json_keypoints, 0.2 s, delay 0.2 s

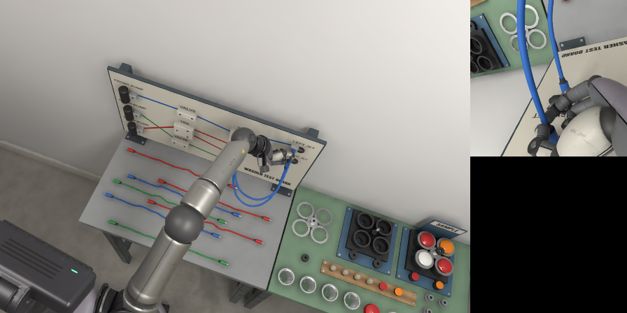R 574 -528 358, 21 -97 -8, 6 9 -99, 0, tips 15 30 90, 16 45 91, 5 38 53, -8 36 47. Base. Camera 4 -310 1443, 45 -3 -89, 15 -98 11
{"arm": {"points": [548.3, -411.5, 367.0, 572.9, -529.4, 367.5, 574.2, -527.5, 347.7], "thumb": [15.3, 30.4, 90.0], "index": [15.8, 45.4, 91.4], "middle": [5.3, 38.0, 52.9], "ring": [-8.3, 35.7, 47.2]}, "base": [0.0, 0.0, 0.000]}

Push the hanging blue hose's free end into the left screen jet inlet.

{"arm": {"points": [545.9, -411.6, 366.8, 570.1, -529.9, 371.7, 572.0, -527.2, 343.0], "thumb": [14.3, 24.7, 90.0], "index": [14.6, 54.2, 91.5], "middle": [5.3, 36.4, 60.1], "ring": [-8.2, 33.8, 55.8]}, "base": [-0.3, 0.0, -0.001]}
